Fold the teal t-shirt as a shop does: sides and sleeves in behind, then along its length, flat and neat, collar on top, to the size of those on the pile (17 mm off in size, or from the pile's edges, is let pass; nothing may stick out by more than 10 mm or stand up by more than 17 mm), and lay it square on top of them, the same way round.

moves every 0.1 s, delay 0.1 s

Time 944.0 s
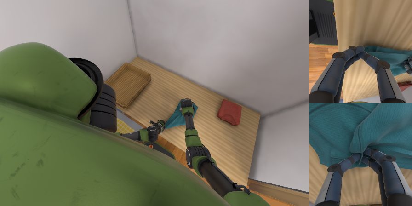C563 R567727350495600504444500417004t500491646i512514648m488508647e556651249 L519720304521597511547480586000t500502645i512500646m488495647e418645267

Rt500505499m500492499
Rt500511495i500489496m500490496
Rt500519490i500482493m500484492
Rt500525484i500478490m500479488
Rt500525485i500480491
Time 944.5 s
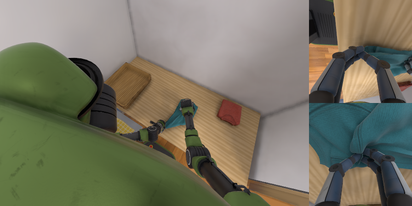C563 R567727350495600504444500417000t500492646i512511647m488507648e556651249 L519721304521597511547480586000t500502645i512500646m488495647e418645267

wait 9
R501499498
R501498498
R501493497500501500500
R500488496500502500500
R499482495500503500500
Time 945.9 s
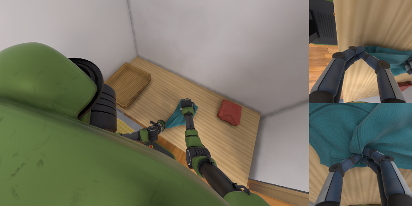C563 R567726349495600504444500417000t500493646i512510646m488507648e556651248 L519721304521597511547480586000t500502645i512500646m488495647e418645267

R499479494500504500500
R499478492500505500500
R499480489500506500500t500524486
R499481486500508500500
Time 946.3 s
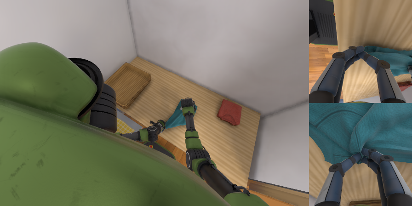C563 R566719347495600504440500420000t500493646i512508646m488506648e555652244 L519720304521597511547480586000t500502645i512500646m488495647e418645267

R499483483500510500500
R499484481500512500500
R498485481500512500500
R498485480500512500500
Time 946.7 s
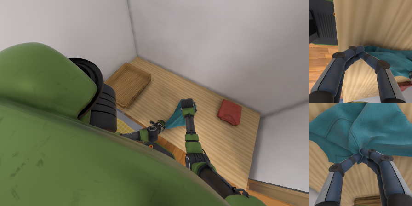C563 R566714342495600505432500427000t500493646i512508646m488506648e555653240 L519720304521597511547480586000t500502645i512500646m488495647e417645267

R499485480500512500500
R499485480500512500500
R499485481500512500500
R499487482500511500500
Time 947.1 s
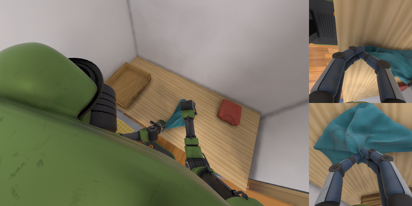C563 R566708336496600506422500438000t500493646i512508646m488506648e554655235 L519720304521597511547480586000t500502645i512500646m488495647e418645267

R499489485500509500500
R499492489499506500500
R499495493499504500500
hold
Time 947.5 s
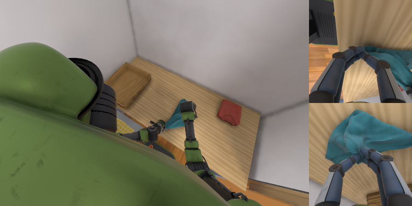C563 R565705331496600507415500447000t500493646i512508646m488506648e554656232 L519720304521597511547480586000t500502645i512500646m488495647e418645267

R500499498
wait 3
R500500500
R500501501500499500500
R500504505500496500500
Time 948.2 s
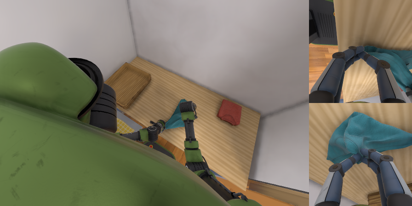C563 R565704330497600506414500449000t500493646i512508646m488506648e554656232 L519720304521597511547480586000t500502645i512500646m488495647e418645267

R501506509500494500500
R501509513500492500500
R501511515501490500500
R501513517501489500500
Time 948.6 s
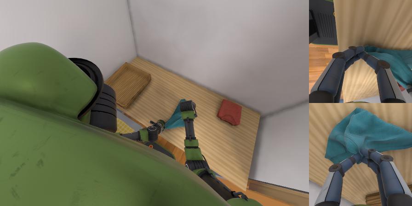C563 R565706333496600505417500444000t500493646i512508646m488506648e554655234 L519720304521597511547480586000t500502645i512500646m488495647e418645267

R501513517501488500500
R501513517500489501500
R501512518500489500500
R501513518501489500500
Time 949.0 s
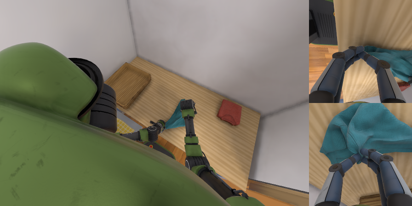C563 R566711339495600505426500433000t500493646i512508646m488506647e555654238 L519720304521597511547480586000t500502645i512500646m488495647e418645267

R501513517501489500500
R501514516501489500500
R501514514501490500500
R501517511501492500500
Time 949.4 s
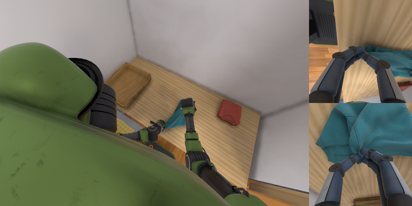C563 R566716346495600504436500423000t500493646i512507646m488506647e555652244 L519721304521597511547480586000t500502645i512500646m488495647e418645267

R501518508500494500500
R501518506500496500500
R501515504500497500500
R501511502501498500500
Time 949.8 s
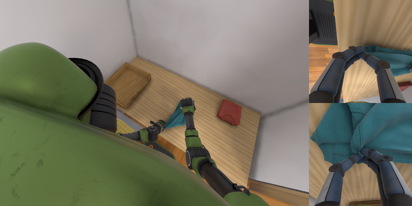C563 R566722349494600503442500418000t500493646i512507646m488506647e556651248 L519720304521597511547480586000t500502645i512500646m488495647e418645267

R501506501
R501503499501499500500
hold
R500500499
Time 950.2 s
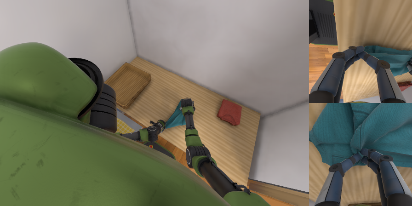C563 R567725350494600504444500417000t500493646i512507646m488506647e556650249 L519720304521597511547480586000t500502645i512500646m488495647e418645267

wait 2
R500499499t500520488i500487493m500483491
Rt500504495i500500498m500498496
R500498499t500485500i500515501m500515499
R500497499t500478501i500520502m500518500
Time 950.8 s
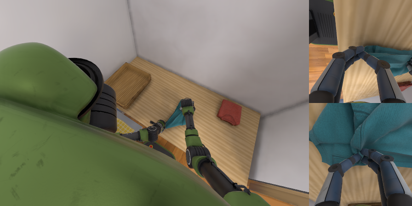C563 R567725350494600504444500417000t500493644i512509645m488507646e556650249 L519721304521597511547480586000t500502645i512500646m488495647e418645267

R500496499t500477502i500521502m500523501
Rt500488500i500512500m500513500
R500497499t500496500i500505500m500506500
R500496499i500500499
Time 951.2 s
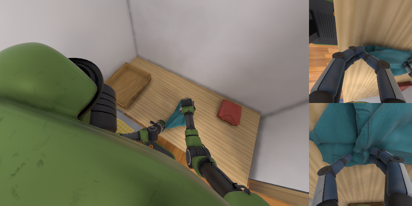C563 R567724350494600504444500417041t500470645i512529647m488528646e556651249 L519720304521597511547480586000t500502645i512500646m488495647e418645267

R500496499i500499500m500499500
R500496499
R500496499
R500495499
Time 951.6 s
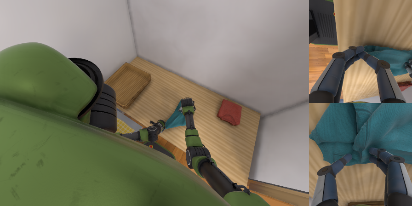C563 R567723350494600504444500417041t500470646i512528646m488528646e556651249 L519720304521597511547480586000t500502645i512500646m488495647e418645267

R501494499
R500492499
R500490499
R500489499
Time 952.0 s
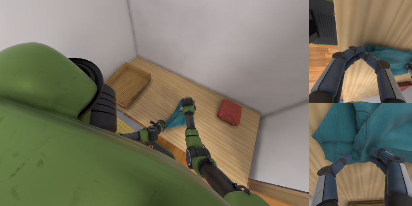C563 R567721350494600504444500417041t500470646i512528647m488528646e556651248 L519720304521597511547480586000t500502645i512500646m488495647e418645267

R500488499
R500488499
R500488499
R500489499499500500500
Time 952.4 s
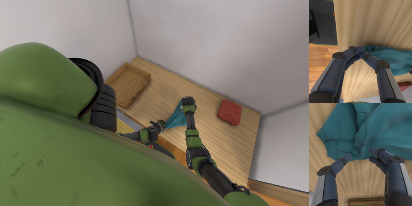C563 R567717350494600504444500417040t500470646i512528647m488528646e556651247 L519720304521597511547480586000t500502645i512500646m488495647e418645267

R500492499
hold
hold
hold
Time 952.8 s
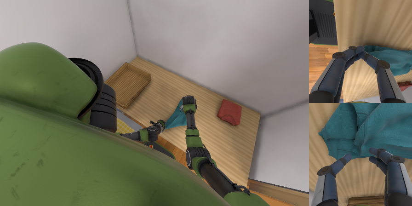C563 R567715350494600503444500417040t500470646i512528647m488528646e556651248 L519720304521597511547480586000t500502645i512500646m488495647e418645267

R498501502t500501500
R496504504500500499500t500504499i500497500m500497500
R493508506t500502500i500498500m500498500
R492512505t500504499i500497499m500497499
R492514504t500500501i500499500m500499500
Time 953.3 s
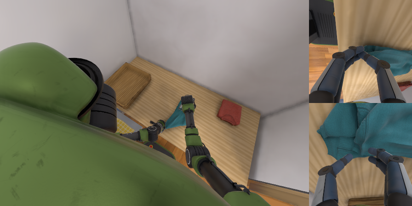C563 R565717352495600503444500417036t500473645i512526646m488526646e555650250 L519720304521597511547480586000t500502645i512500646m488495647e417645267

R493515503i500500501m500500501
R496515502t500499500i500501500
R498514500m500501500
R500512499
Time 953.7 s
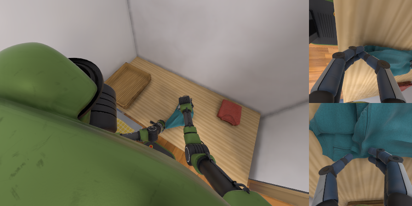C563 R563722353495600503444500417036t500473646i512526647m488526647e555649252 L519720304521597511547480586000t500502645i512500646m488495647e418645267

R500509499
R500505499
hold
R500500499
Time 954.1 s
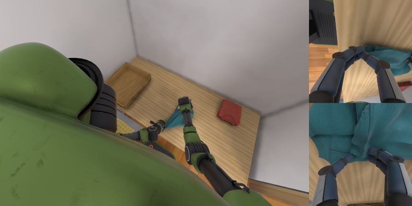C563 R563726353495600503444500417036t500473645i512526646m488526647e555649253 L519720304521597511547480586000t500502645i512500646m488495647e418645267

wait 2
R500500499500500499500t500504500i500496500m500495500
hold
R500500499t500504500m500495500
Rt500504500i500496500m500495500
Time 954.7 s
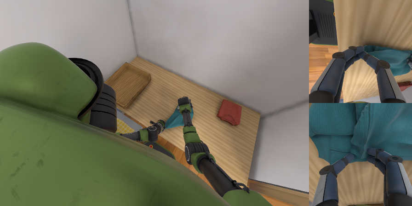C563 R563726353496600503444500417030t500476645i512523646m488523647e555649253 L519720304521597511547480586000t500502645i512500646m488495647e418645267

Rt500504500i500496500m500495500
Rt500504500m500495500
Rt500504500i500496500m500495500
Rt500504500i500496500m500495500
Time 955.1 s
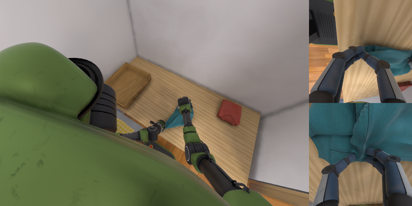C563 R563726353496600503444500417021t500481645i512520646m488517647e555649253 L519720304521597511547480586000t500502645i512500646m488495647e418645267

Rt500504500i500496500m500495500
Rt500504500i500496500m500495500
Rt500504500i500496500m500495500
Rt500504500i500495500m500495500
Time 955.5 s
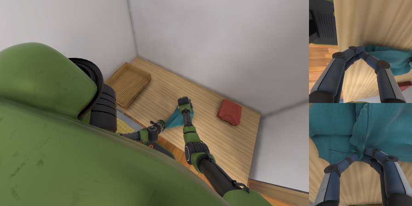C563 R563726353496600503444500417012t500485645i512516646m488512647e555649253 L519720304521597511547480586000t500502645i512500646m488495647e418645267

Rt500504500i500495500m500495500
Rt500504500i500495500m500495500
Rt500504500i500495500m500495500
Rt500505500i500494500m500494500
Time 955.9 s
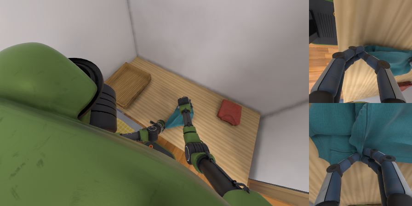C563 R563726353496600503444500417002t500490646i512512647m488506647e555649253 L519720304521597511547480586000t500502645i512500646m488495647e418645267

R501497498t500505500i500494499m500494499
R501494497t500506499i500493499m500494499
R501490496t500502499i500492499
R500487494m500496498
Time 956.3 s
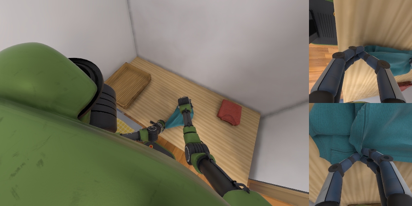C563 R563725353496600503444500417000t500490647i512509648m488506649e555649253 L519721304521597511547480586000t500502645i512500646m488495647e418645267

R500485494i500492498
R500486494t500509497i500494497m500493497
R500490496t500517492i500489494m500486494
R500495497t500525487i500484491m500480490
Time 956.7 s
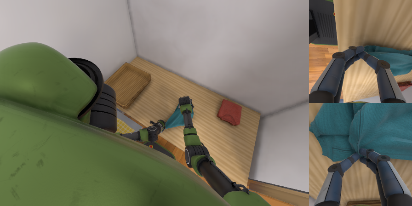C563 R563720352496600503444500417000t500490647i512505647m488504647e555650250 L519720304521597511547480586000t500502645i512500646m488495647e418645267

Rt500525485i500483490m500479489
Rt500524486i500483491
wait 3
R500498498500501500500
R500497496500502500500
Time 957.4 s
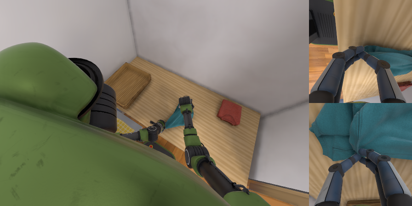C563 R563720351496600503444500417000t500493645i512504646m488502647e555650249 L519720304521597511547480586000t500502645i512500646m488495647e418645267

R500494492500505500500
R500490488501507500500
R500487486501509500500
R499487485500509501500
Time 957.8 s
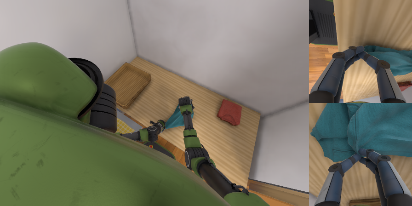C563 R563717349496600504439501421000t500493645i512504646m488502647e554651247 L519721304521597511547480586000t500502645i512500646m488495647e418645267

R499487484500509501500
R500487485500509501500
R500487484500510500500
R500486485500510500500
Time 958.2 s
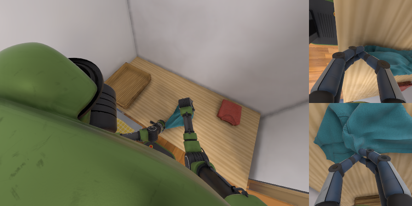C563 R563713344495600505431500428000t500493645i512504646m488502647e554653243 L519721304521597511547480586000t500502645i512500646m488495647e418645267

R499487484500510500500
R499488485500509500500
R500490488500507500500
R500493492
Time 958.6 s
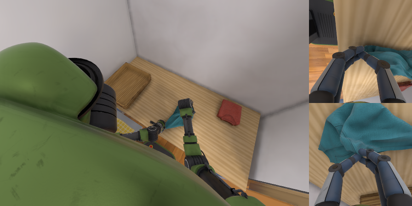C563 R562709339496600506423501436000t500493645i512504646m488502647e554654239 L519721304521597511547480586000t500502645i512500646m488495647e418645267

hold
hold
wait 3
R500499499500501500500
hold
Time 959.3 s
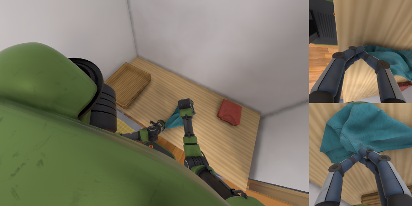C563 R562708338496600505421500438000t500493645i512504646m488501647e554654238 L519721304521597511547480586000t500502645i512500646m488495647e418645267

R500499498
R500499497
R500499494500502500500
R500498491500504500500
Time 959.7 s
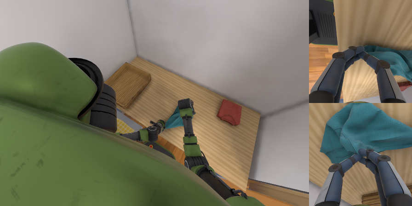C563 R562707337496600505421500439000t500493645i512504646m488501647e554654237 L519721304521597511547480586000t500502645i512500646m488495647e418645267

R500497486500506500500
R500495482500507499500
R500495476500510499500
R500494473500512498500
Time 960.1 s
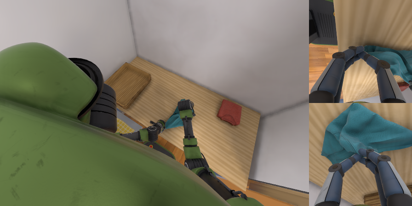C563 R563707334497600505417500444000t500494645i512504646m488501647e553655234 L519721304521597511547480586000t500502645i512500646m488495647e418645267

R501494469500513498500
R501493467499514498500
R500493466499515498500m500485491
R500493467499515498500
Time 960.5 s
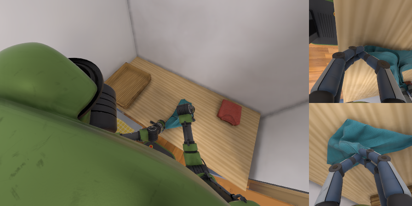C563 R563705324500600506410502457000t500494645i512504646m488498646e553656227 L519721304521597511547480586000t500502645i512500646m488495647e418645267

R501494467499515498500
R501496466499514498500
R501498467499514498500
R501502467499514498500
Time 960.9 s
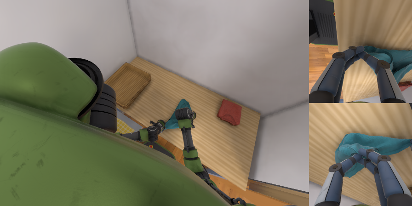C563 R563703313503600505404504474000t500494644i512504646m488498646e554657220 L519720304521597511547480586000t500502645i512500646m488495647e418645267

R501505468499514498500
R501507468499513498500
R502509468498513497500
R502511468498513497500
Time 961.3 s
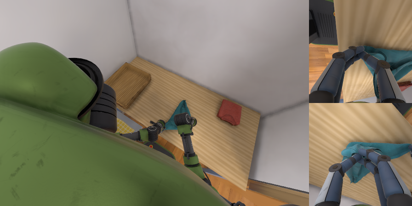C563 R563704301506600504401507490000t500495644i512504646m488498646e555657213 L519720304521597511547480586000t500502645i512500646m488495647e418645267

R502512468498513497500
R502512468499512497500 L500500499
R502512469499512497500
R503513469498513498500 L499500499
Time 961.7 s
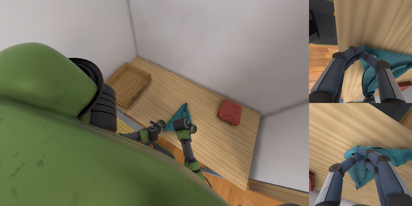C563 R564708291510599501401510505000t500495644i512504646m488498646e556657206 L519720304521597511547480586000t500502645i512500646m488495647e418645267

R503515470498513498500 L499501498
R504516471498512498500 L498502498
R504518472499512499500 L497504497
R505519473499511500500 L496505497
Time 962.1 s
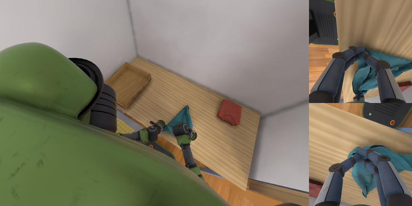C563 R565713280513599497403513520000t500495644i512504646m488498646e557656201 L518721304521597511547480586000t500502645i512500646m488495647e417645268

R505519475500511500500 L496505496
R506519477500510500500 L496505496
R506517480500509500500 L496505497
R505515483500507500500 L496505497
